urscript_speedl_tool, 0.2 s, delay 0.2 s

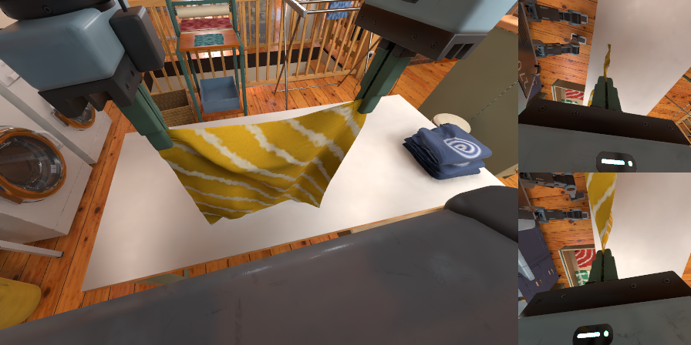R 149 151 226, -10 99 -7, -36 3 93, 2. L -120 156 162, 9 100 -1, -23 3 97, 2. Base. Head -14 55. Camera 1310, 0 82 57, 100 0 0

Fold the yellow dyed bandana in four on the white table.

speedl(in_tool([-0.009, -0.083, 0.010, 0.51, 0.01, 0.09]), a=5) # right
rq_move(255) # right
speedl(in_tool([0.002, -0.083, 0.011, 0.50, 0.08, -0.08]), a=5) # left
rq_move(255) # left
set_base([0.000, 0.000, 0.00])
set_head([0.00, 0.00])
